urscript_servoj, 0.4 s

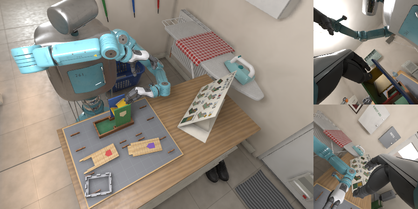R joints 132 -3 -93 70 134 -46 -15, 420 211 1249, 5 25 -97, 7 96 26, 79, tips 15 0 125, 21 94 126, 4 94 125. L joints 31 44 -20 104 137 -67 -74, 413 131 1046, -1 -83 -55, 5 55 -83, 8, tips 15 -35 125, 21 -58 126, 4 -58 125. Torso joints 294. Base. Camera 954 -114 1814, -47 39 -79, 51 85 12
servoj([2.2997, -0.0498, -1.6178, 1.2190, 2.3331, -0.8096, -0.2688]) # right
rq_move(44) # right
set_thumb([0.015, 0.000, 0.125]) # right
set_index([0.021, 0.094, 0.126]) # right
set_middle([0.004, 0.094, 0.125]) # right
servoj([0.5403, 0.7707, -0.3406, 1.8153, 2.3860, -1.1745, -1.2883]) # left
rq_move(234) # left
set_thumb([0.015, -0.035, 0.125]) # left
set_index([0.021, -0.058, 0.126]) # left
set_middle([0.004, -0.058, 0.125]) # left
set_torso([0.294])
set_base([0.000, 0.000, 0.0000])

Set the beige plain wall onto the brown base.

servoj([2.3015, -0.0502, -1.6165, 1.2169, 2.3339, -0.8120, -0.2690]) # right
rq_move(43) # right
set_thumb([0.015, -0.001, 0.125]) # right
set_index([0.021, 0.093, 0.126]) # right
servoj([0.4961, 0.9389, -0.2531, 1.8568, 2.4463, -1.1138, -1.1767]) # left
rq_move(193) # left
set_thumb([0.015, -0.028, 0.125]) # left
set_index([0.021, -0.067, 0.126]) # left
set_middle([0.004, -0.066, 0.125]) # left
